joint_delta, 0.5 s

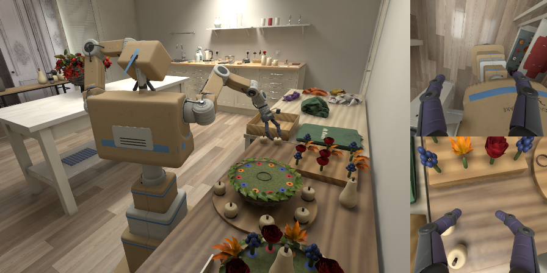R joints 117 -4 121 90 27 37 15, 348 -602 97, -26 -46 -85, -87 49 0, 64, tips 0 -41 146, 0 40 146. L joints 154 17 -93 110 -81 60 -83, 252 130 315, 0 0 -100, 0 -100 0, 126, tips 0 75 146, 0 -74 147. Torso joints 433. Base. Camera -887 -564 648, 87 27 -42, 27 -96 -4

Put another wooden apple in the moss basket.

R500501500499500500500500t500501500i500500500 L500499500499500500500500 B513491500
